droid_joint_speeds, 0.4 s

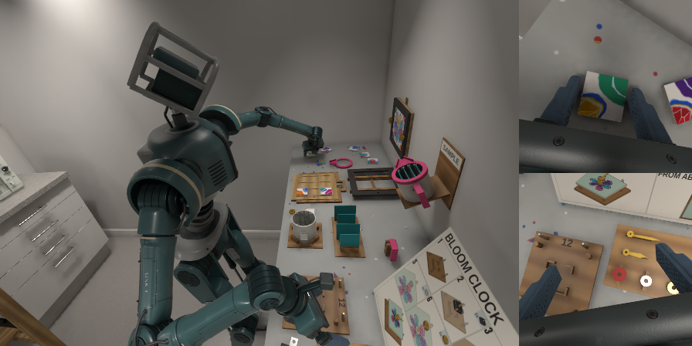R joints -2 45 14 123 -122 85 -8, 432 -342 162, 53 24 -82, 42 -91 0, 110. L joints 53 68 -80 60 -125 72 114, 374 689 21, -19 54 -82, 94 33 0, 57. Torso joints 486. Base. Camera 429 -665 751, -23 82 -52, 97 17 -16

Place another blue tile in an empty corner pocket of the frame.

[0.00, 0.00, 0.00, 0.00, 0.00, 0.00, 0.00, 0.00, -0.01, -0.01, 0.00, -0.02, 0.00, -0.01, -0.01, 0.58, 0.000, 0.000, 0.000, 0.000]
